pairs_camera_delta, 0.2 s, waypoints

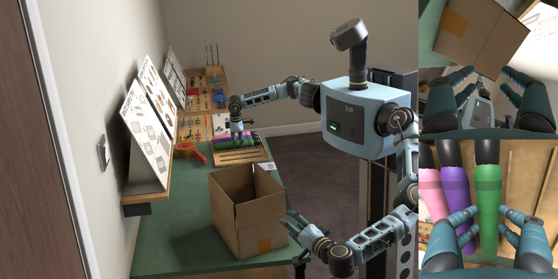R 141 13 2412, 9 82 57, 8 56 -82, 30, tips 19 -23 129, 19 24 130, -19 24 130, -19 -23 130. L 251 257 1459, -44 -29 85, -54 -67 -51, 44, tips 18 30 131, 19 -30 131, -19 -30 131, -19 30 131. Base. Camera 1756, -11 -92 -37

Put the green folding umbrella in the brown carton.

R: position x=-1 y=-11 z=-5 grip=-15 thumb thumb_x=+0 thumb_y=+17 thumb_z=-6 index index_x=+0 index_y=-28 index_z=-13 middle middle_x=+0 middle_y=-29 middle_z=-13 ring ring_x=+0 ring_y=+28 ring_z=-12 | L: position x=+0 y=+0 z=+0 rotation rx=+0.0 ry=+0.0 rz=+0.0 grip=-1 thumb thumb_x=+0 thumb_y=+1 thumb_z=+1 index index_x=+0 index_y=+0 index_z=+0 middle middle_x=+0 middle_y=+0 middle_z=+0 ring ring_x=+0 ring_y=-1 ring_z=+0 | base forward=+0 left=+0 turn_left=+0.0
